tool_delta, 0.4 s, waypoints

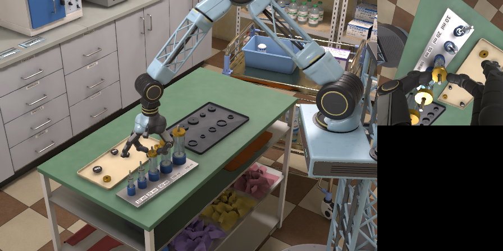R -142 1157 1646, 0 100 0, -98 0 19, 29, tips 0 -29 159, 30 102 173, 0 23 160, -30 102 173. Camera 1300, 0 53 85, 100 0 0

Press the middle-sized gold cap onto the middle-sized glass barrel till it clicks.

R500500509500500500501t500499500i500503498m500501500r500504498
